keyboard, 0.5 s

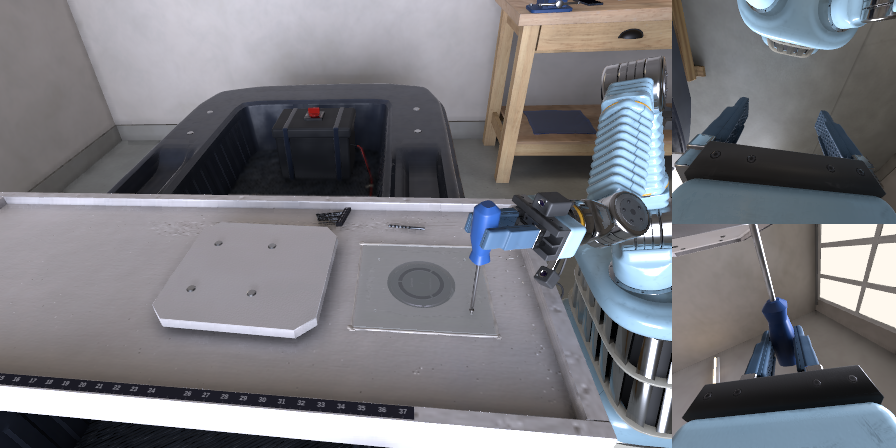R 173 356 457, -94 -19 -28, 29 -1 -96, 28. L 798 337 517, 0 100 0, 99 0 -13, 94. Camera 1298, -4 59 81, 100 7 0

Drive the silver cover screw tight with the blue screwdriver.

R> s1 q23 x28
